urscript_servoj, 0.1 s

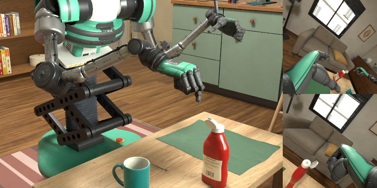R joints 61 27 -25 96 24 -56 21, 756 -162 293, 41 14 -90, 89 13 43, 0, tips 21 44 80, 17 48 125, 6 44 74, -10 40 67, -22 39 60. L joints 26 16 44 123 83 -82 38, 521 323 398, 31 -92 -24, -95 -31 -2, 96, tips 15 12 123, 21 -106 124, 4 -106 125, -13 -107 122, -28 -104 102. Torso joints 46. Camera 1357 -979 642, -67 67 -32, 71 71 0
servoj([1.0722, 0.4770, -0.4341, 1.6779, 0.4198, -0.9770, 0.3747]) # right
rq_move(255) # right
set_thumb([0.021, 0.044, 0.080]) # right
set_index([0.017, 0.048, 0.125]) # right
set_middle([0.006, 0.044, 0.074]) # right
set_ring([-0.010, 0.040, 0.067]) # right
set_little([-0.022, 0.039, 0.060]) # right
servoj([0.4541, 0.2858, 0.7704, 2.1539, 1.4527, -1.4290, 0.6651]) # left
rq_move(0) # left
set_thumb([0.015, 0.012, 0.123]) # left
set_index([0.021, -0.106, 0.124]) # left
set_middle([0.004, -0.106, 0.125]) # left
set_ring([-0.013, -0.107, 0.122]) # left
set_little([-0.028, -0.104, 0.102]) # left
set_torso([0.046])

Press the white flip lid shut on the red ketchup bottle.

servoj([1.1067, 0.4455, -0.4764, 1.6212, 0.3707, -0.9543, 0.3493]) # right
set_ring([-0.010, 0.040, 0.066]) # right
servoj([0.4542, 0.2858, 0.7707, 2.1537, 1.4535, -1.4293, 0.6649]) # left
